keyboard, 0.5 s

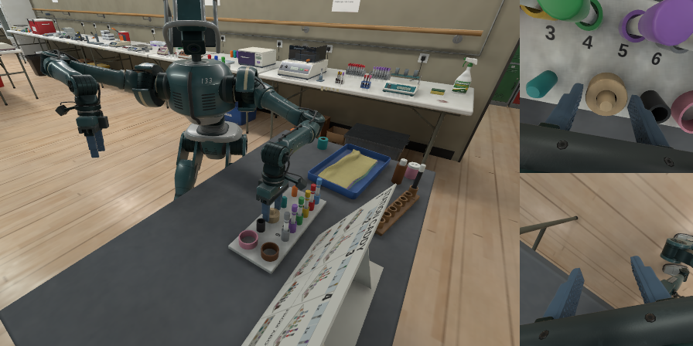R -538 420 772, -1 98 -18, -25 17 95, 60. L 46 555 627, 0 100 0, -58 0 -82, 57. Base. Camera 1333, 1 55 84, 100 -1 0

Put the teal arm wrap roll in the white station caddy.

L> a1 r40 w4 e1 z4
